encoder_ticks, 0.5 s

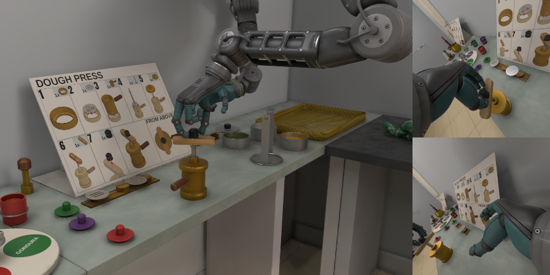R joints -40 49 -51 108 69 48 23, 149 -135 914, 43 80 -43, 88 -48 -1, 80, tips 15 -1 124, 23 94 125, 7 95 125, -10 40 66. L joints -18 39 -47 129 -26 -77 75, 273 154 930, 0 1 -100, -97 -22 0, 32, tips 15 -23 124, 24 -70 125, 7 -70 125, -10 -40 66. Torso joints 556. Base. Camera 530 1165 1215, -27 -92 -28, -96 28 1
1589,2610,1465,3273,2832,2593,2309,80,15,-1,124,23,94,125,7,95,125,-10,40,66,1838,2495,1509,3520,1757,1174,2904,32,15,-23,124,24,-70,125,7,-70,125,-10,-40,66,556,0,0,2048

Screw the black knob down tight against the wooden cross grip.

1589,2609,1465,3272,2831,2594,2309,80,15,-1,124,24,95,125,7,95,125,-10,40,66,1818,2263,1557,3438,1614,919,3101,32,15,-23,124,24,-69,125,7,-70,125,-10,-40,66,556,0,0,2048
